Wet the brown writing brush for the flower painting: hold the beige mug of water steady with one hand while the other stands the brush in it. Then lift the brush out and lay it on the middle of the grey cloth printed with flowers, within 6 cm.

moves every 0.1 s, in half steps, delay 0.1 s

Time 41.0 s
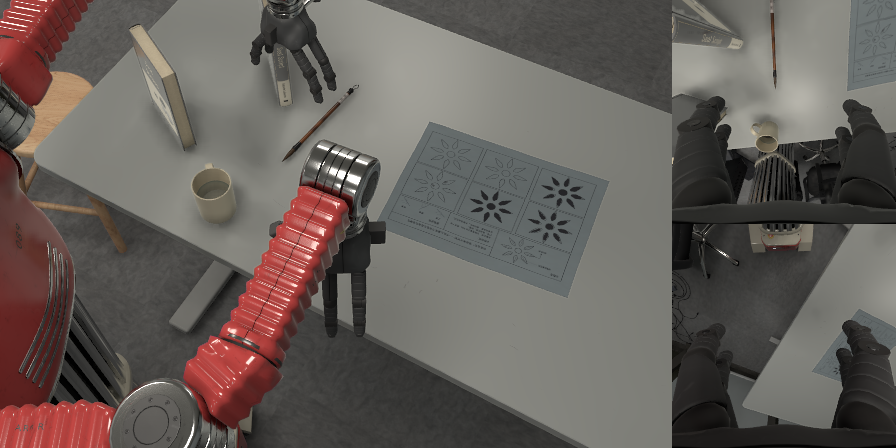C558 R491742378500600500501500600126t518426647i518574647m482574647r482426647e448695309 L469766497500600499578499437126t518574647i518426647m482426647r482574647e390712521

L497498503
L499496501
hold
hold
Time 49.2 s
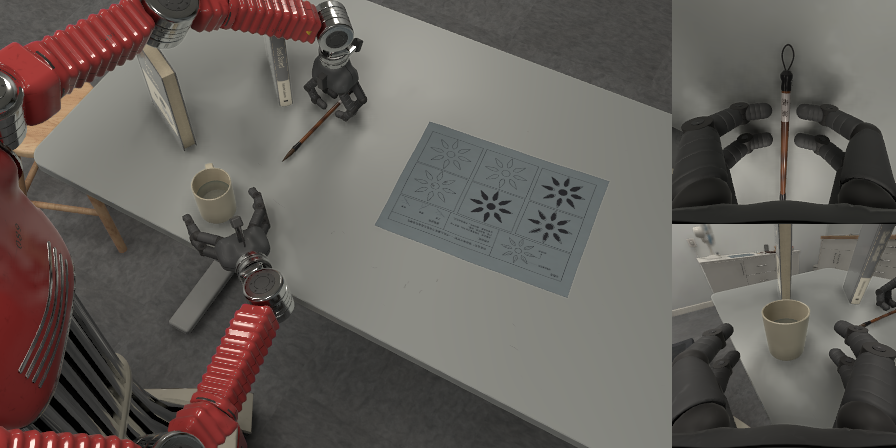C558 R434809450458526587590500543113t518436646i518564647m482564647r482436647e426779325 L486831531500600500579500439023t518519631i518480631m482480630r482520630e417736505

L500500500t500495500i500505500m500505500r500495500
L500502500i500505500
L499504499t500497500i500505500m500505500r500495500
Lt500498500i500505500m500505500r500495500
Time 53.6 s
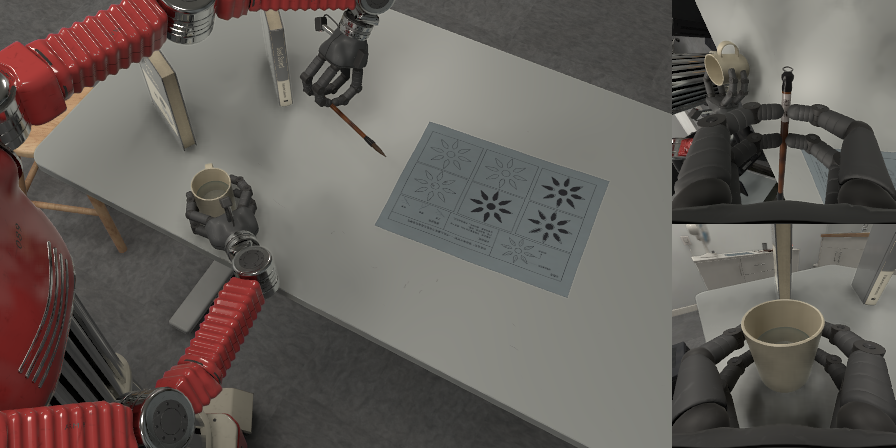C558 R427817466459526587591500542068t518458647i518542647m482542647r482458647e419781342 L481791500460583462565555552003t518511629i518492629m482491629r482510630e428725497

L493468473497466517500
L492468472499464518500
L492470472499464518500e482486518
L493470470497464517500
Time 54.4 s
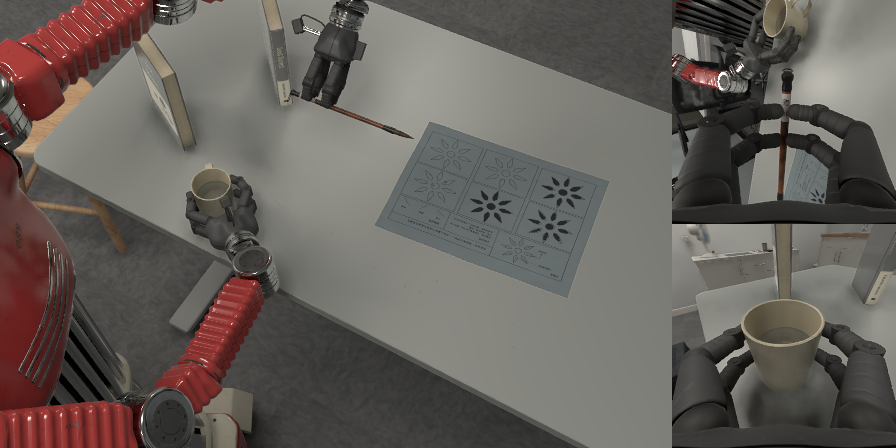C558 R427817466459526587591500542068t518458647i518542647m482542647r482458647e419780342 L478778486466572439512568573003t518511629i518492630m482491629r482510630e418720506

L492468472497464517500
L492468472497464517500
L493470473497466517500
L493470470499464518500
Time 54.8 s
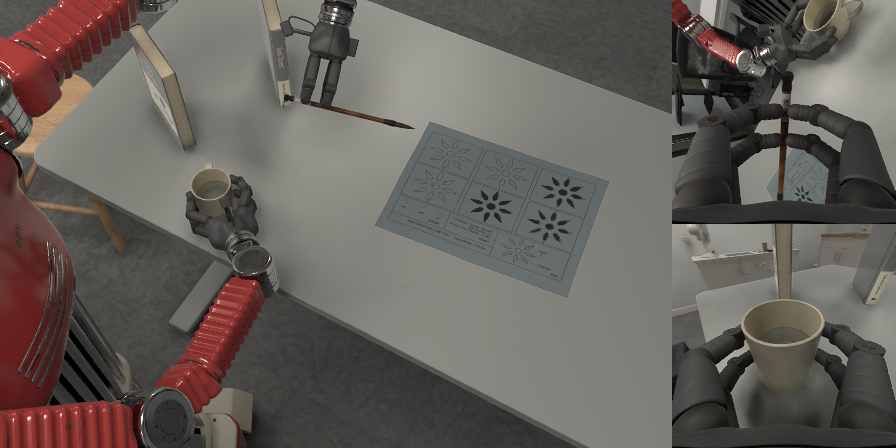C558 R427817466459526587591500542068t518458647i518542647m482542647r482458647e419780342 L477772480475567430484569571003t518511629i518492630m482491629r482510630e411718512

L490470470499466518500
L486470472499466518500
L476472476499472521500
L463476477499480524500
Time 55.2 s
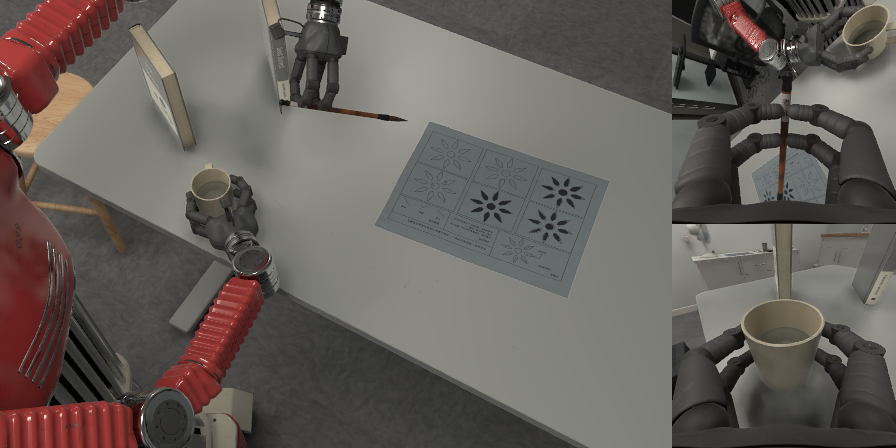C558 R427817466459526587591500542068t518458647i518542647m482542647r482458647e419780342 L475766474484564424458565563003t518511629i518492630m482491629r482510630e402717516

L449482480497490528500
L434486481497500534500
L422488484497506537500
L415490486497508537500
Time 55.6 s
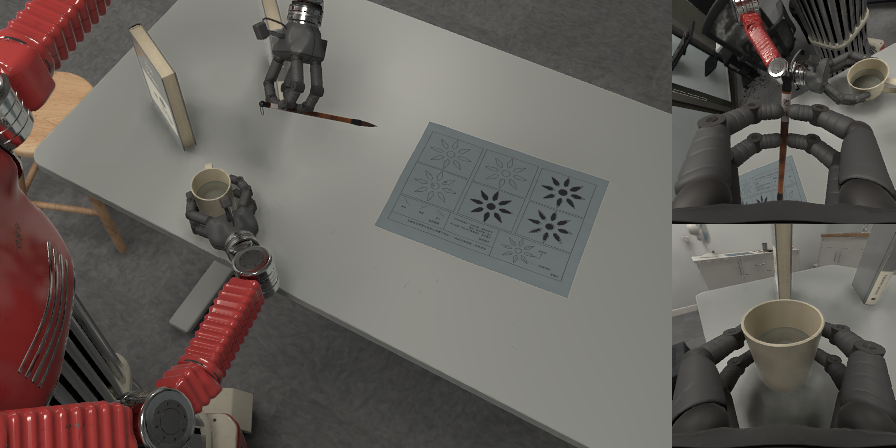C558 R427817466459526587591500542068t518458647i518542647m482542647r482458647e419780342 L463762470474558423441554560003t518511629i518492630m482491629r482510630e396717519

L414490487496508538500
L414490487496510538500
L415490486496510538500
L412492486497510540500
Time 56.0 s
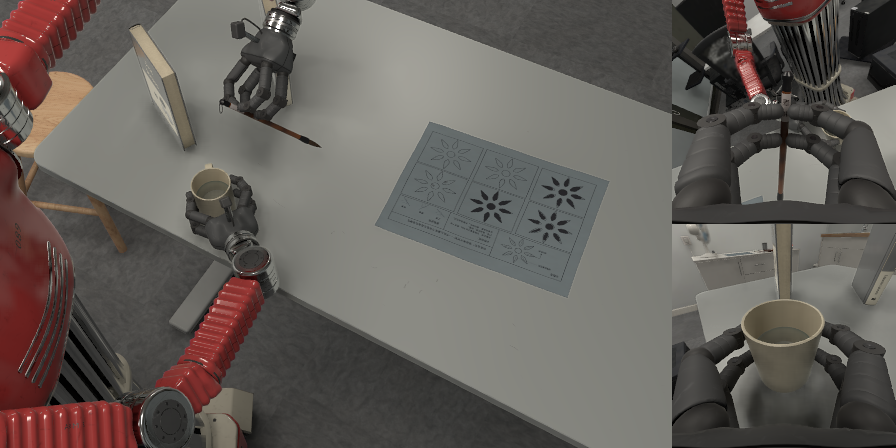C558 R427817466459526587591500542068t518458647i518542647m482542647r482458647e419780342 L444760467455546424432538563003t518511629i518492630m482491629r482510630e390718521

L414492487496510538500
L414492487496510538500
L425492487497508534500
L435492489497508528500
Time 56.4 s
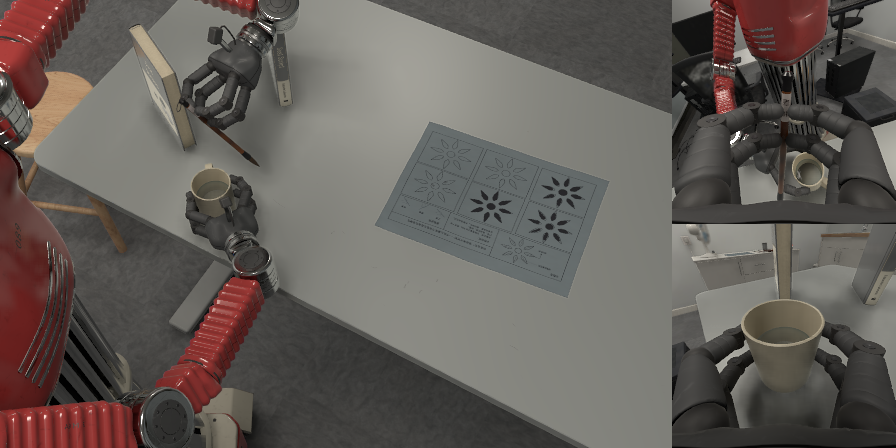C558 R427817466459526587591500542068t518458647i518542647m482542647r482458647e419780342 L426758464439530426428519567003t518511629i518492630m482491629r482510630e384720523

L452494491499506521500
L470496496499504513500
L484498499499502507500
hold
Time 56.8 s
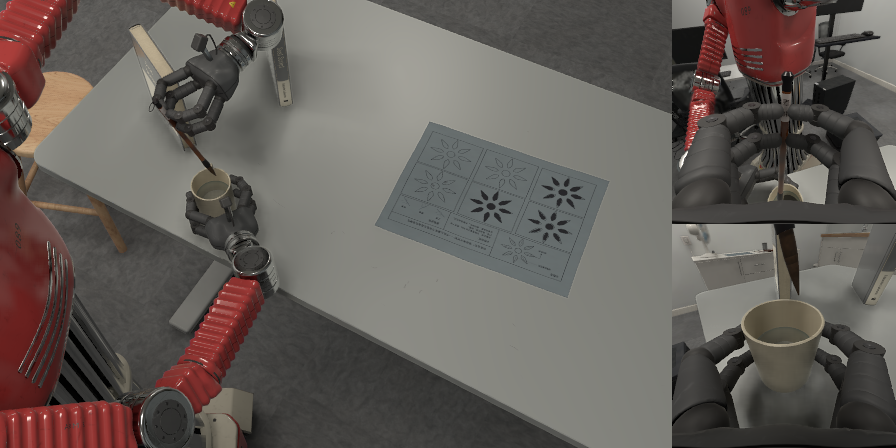C558 R427817466459526587591500542068t518458647i518542647m482542647r482458647e419780342 L417758463433520428429510569003t518511629i518492630m482491629r482510630e381720524

hold
L501510499
L506526500e516498499
L508550503503500500500e525502494
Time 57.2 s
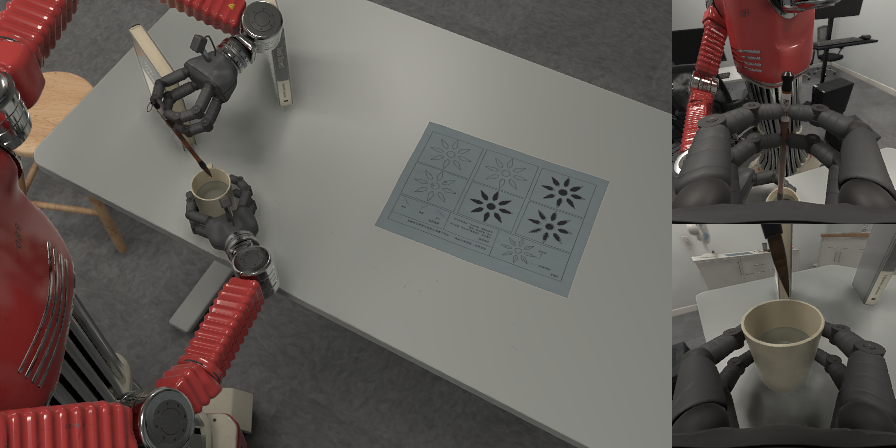C558 R427817466459526588591500542068t518458647i518542647m482542647r482458647e419780342 L417759462433519428429510569003t518511629i518492630m482491629r482510630e382720523

L513570504e534508492
L511580503501500501500r500490493e540516489
L511578503501500501500e545518486
L508566500
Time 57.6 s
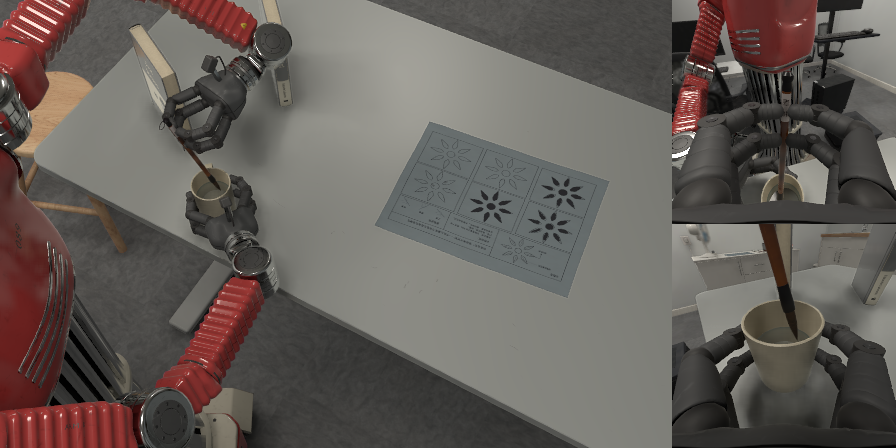C558 R427817466459526588591500542068t518458647i518542647m482542647r482458647e419781342 L420775463433519429429509569003t518511629i518492630m482491629r482510630e391723521

L506546500
L500528500
L499514501
Rt500513498i500480497m500481497r500520497 L497506500
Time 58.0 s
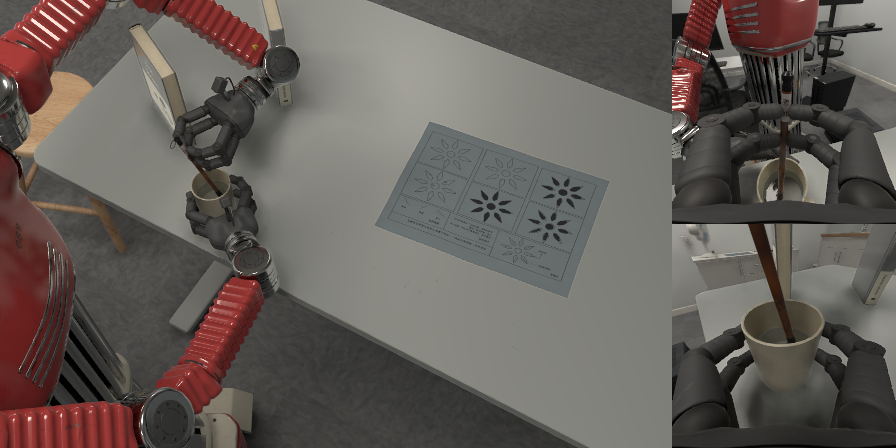C558 R427817466459526588591500542068t518458647i518542647m482542647r482458647e419781342 L421784463433520429428508569003t518511629i518492630m482491629r482510630e395725519

L499500499
hold
hold
hold
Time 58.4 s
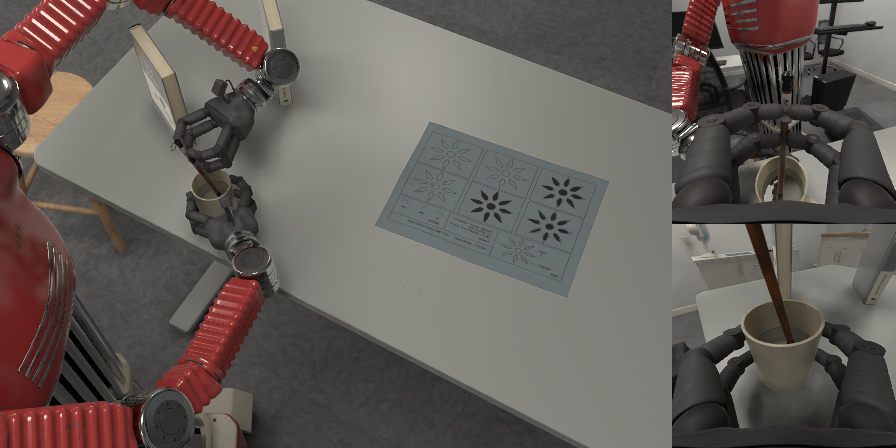C558 R427817466459526588591500542068t518458646i518542647m482542647r482458646e419781342 L421785463433520429428508569003t518511629i518492630m482491629r482510630e395725519

L493500499501500496500
L487504496504500490500
L477508491507500482500
L469512489510498473500
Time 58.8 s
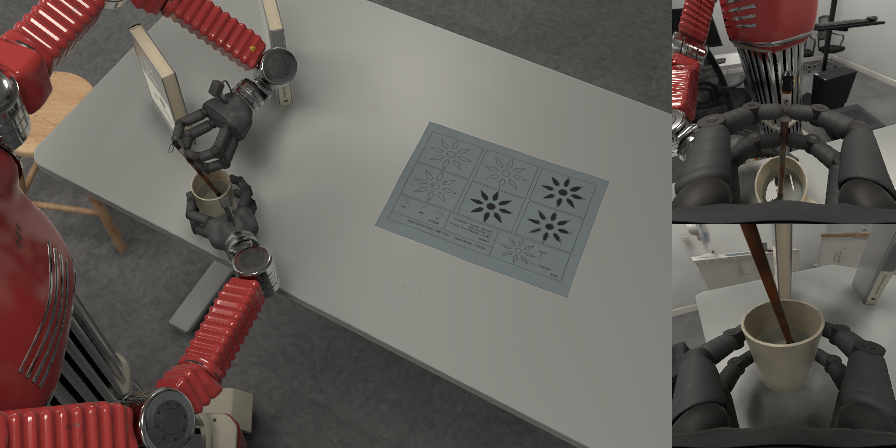C558 R427817466459526587591500542068t518458646i518542647m482542647r482458646e419781342 L419786463434525429429510570003t518511629i518492630m482491629r482510630e391724521

L462518487511498466500
L458520486511500463500
L459518484511500466500
L463516486511500469500
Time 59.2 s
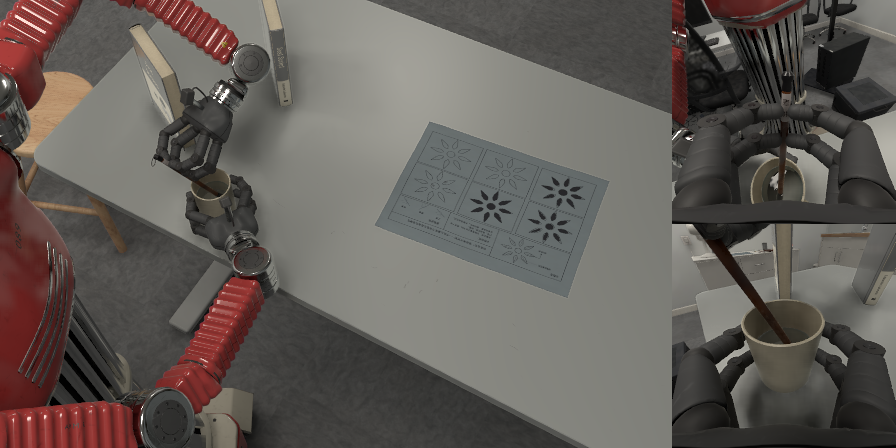C558 R427817466459526587591500542068t518458646i518542647m482542647r482458646e419781342 L411791460443545432433521571003t518511629i518492630m482491629r482510630e377722524

L473512490509500477500
L484506493506500486500
hold
L497498500
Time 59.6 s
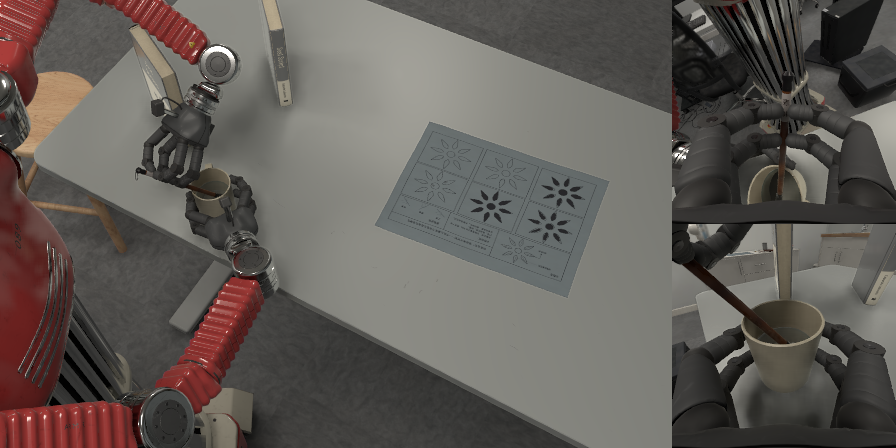C558 R427817466459526587591500542068t518458646i518542647m482542647r482458646e419781342 L407794458450557435436527572003t518511629i518492630m482491629r482510629e370721525

hold
L497498500
hold
hold
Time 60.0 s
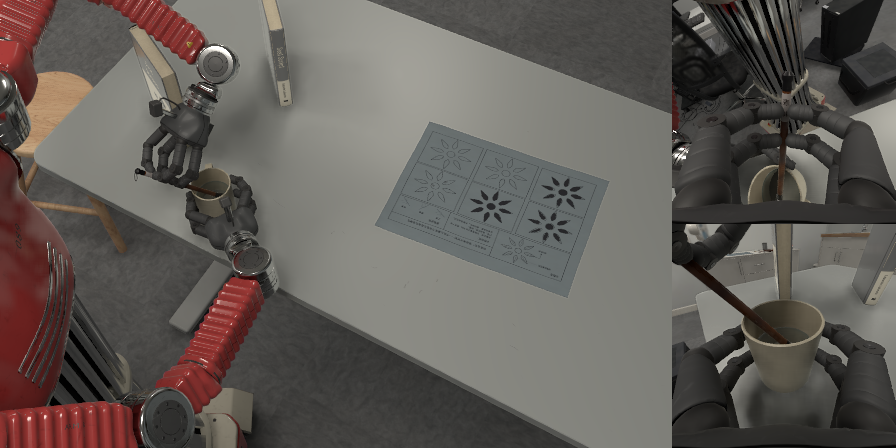C558 R427817466459526587591500542068t518458646i518542647m482542647r482458646e419781342 L407794458450557435436527572003t518511629i518492630m482491629r482510629e369721525

hold
hold
hold
hold
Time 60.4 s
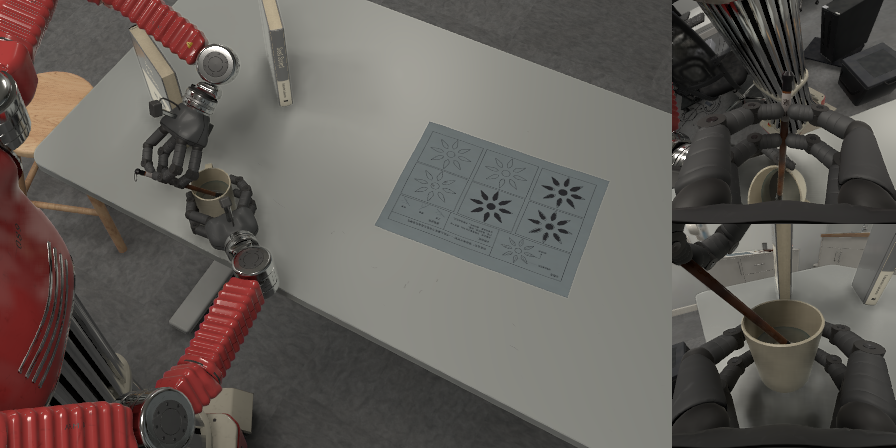C558 R427817466459526588591500542068t518458646i518542647m482542647r482458646e419781342 L407794458450557435436527572003t518511629i518492630m482491629r482510629e369721525

hold
hold
hold
hold
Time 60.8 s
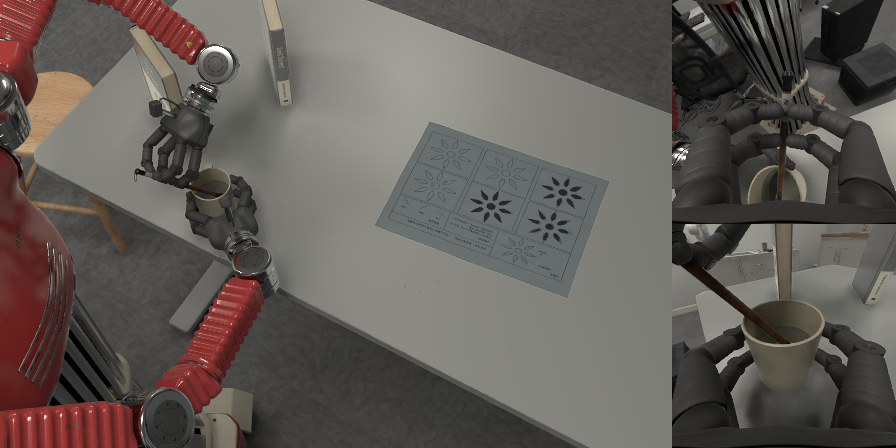C558 R427817466459526588591500542068t518458646i518542647m482542647r482458646e419781342 L407794458450557435436527572003t518511629i518492630m482491629r482510629e369721525

hold
hold
hold
hold
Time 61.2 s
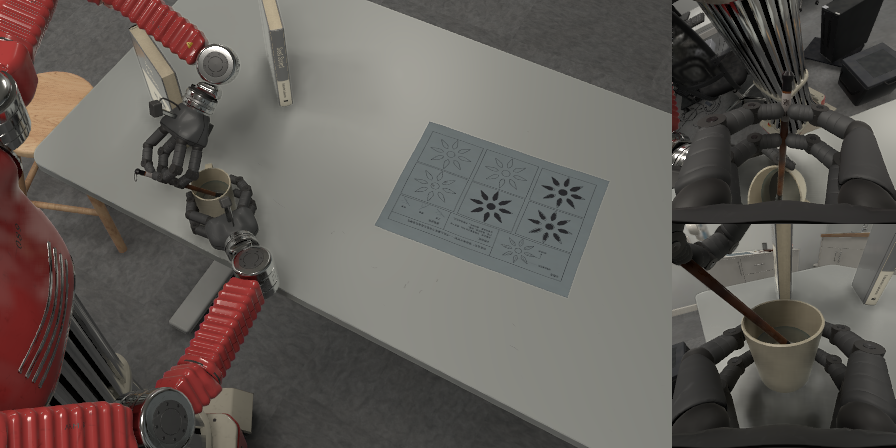C558 R427817466459526588591500542068t518458646i518542647m482542647r482458646e419781342 L407794458450557435436527572003t518511629i518492630m482491629r482510629e369721525

hold
Lt500498500i500505497m500505498r500494496
Lt500499500i500501500m500501500r500499500
Lt500501500i500499500m500499500r500501500
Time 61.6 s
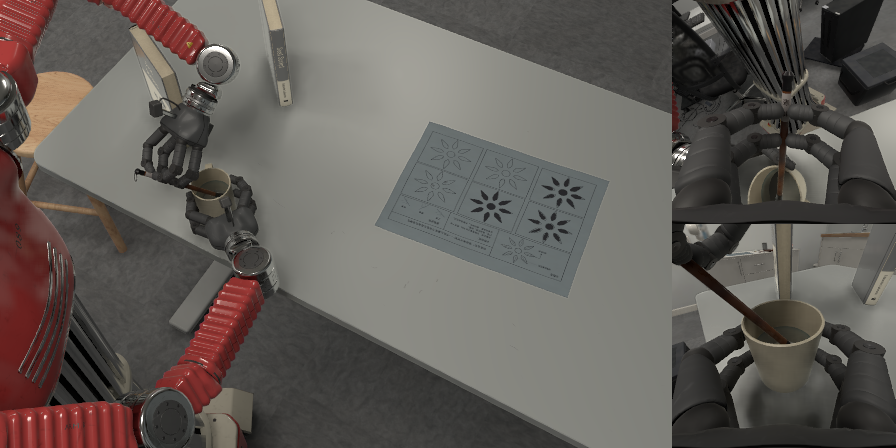C558 R427817466459526588591500542068t518458646i518542647m482542647r482458646e419781342 L407794458450557435436527572003t518511630i518492630m482491629r482510629e369721525

hold
Lt500502500i500499500m500499500r500501500
Lt500502500i500498500m500499500r500502500
Lt500504500i500495500m500496500r500504500
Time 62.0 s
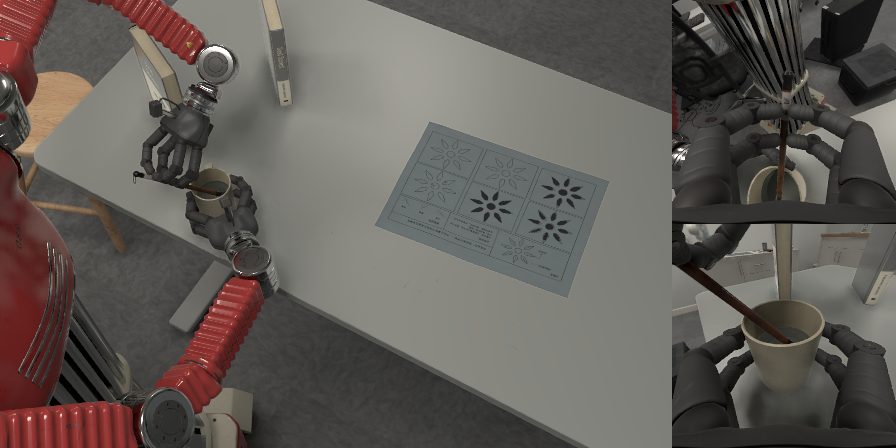C558 R427817466459526588591500542068t518458646i518542647m482542647r482458646e419781342 L407794458450557435436527572005t518512630i518491630m482489629r482511629e370721525

Lt500507500i500490500m500492500r500508500
Lt500508501i500489501m500490501r500509501
Lr500508501
Lm500495501
